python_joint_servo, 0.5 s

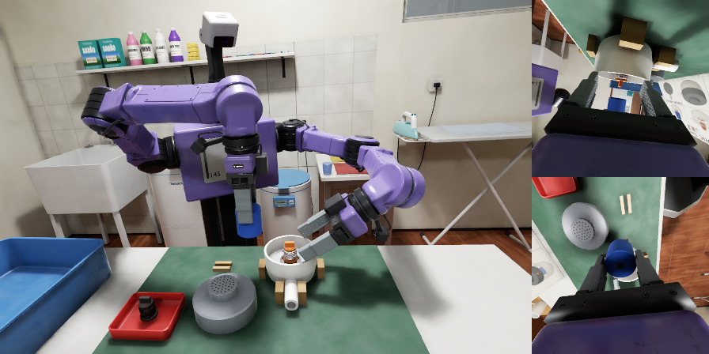R joints 127 15 65 75 -17 -108 19, 532 -51 1034, -1 -1 -100, -92 39 0, 51. L joints 84 29 101 60 104 105 65, 569 58 954, -34 -75 -57, 92 -40 -1, 75. Torso joints 655. Base. Camera 1030 -159 1281, -90 28 -33, 32 95 -7
right.servo_j([2.220, 0.260, 1.141, 1.303, -0.305, -1.889, 0.331])
right.gripper.move(0.051)
left.servo_j([1.474, 0.501, 1.757, 1.049, 1.809, 1.840, 1.128])
left.gripper.move(0.075)
torso.move(0.655)
base.move(0.000, 0.000, 0.000)

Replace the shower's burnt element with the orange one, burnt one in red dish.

right.servo_j([2.074, -0.003, 1.118, 1.029, -0.350, -1.801, 0.282])
right.gripper.move(0.041)
left.servo_j([1.473, 0.498, 1.754, 1.048, 1.803, 1.832, 1.127])
torso.move(0.653)
